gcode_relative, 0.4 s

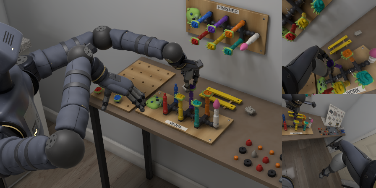R 432 -88 324, 0 0 -100, 100 0 0, 96, tips 15 -12 123, 21 106 124, 4 106 125, -13 107 122, -28 104 102. L 695 250 137, -2 -3 -100, -65 -76 4, 14, tips 15 -27 124, 16 -66 125, 6 -45 63, -10 -43 56, -22 -42 51. Base. Camera 485 -1261 1205, 1 81 -58, 100 -5 -7

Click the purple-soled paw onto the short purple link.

T2 G91 G1 X0.2 Y0.7 Z3.1 A0.0 B0.0 C0.0 S20.7
T2 M100 (thumb) -1.0 10.7 1.1
T2 M100 (index) -0.9 -10.0 1.3
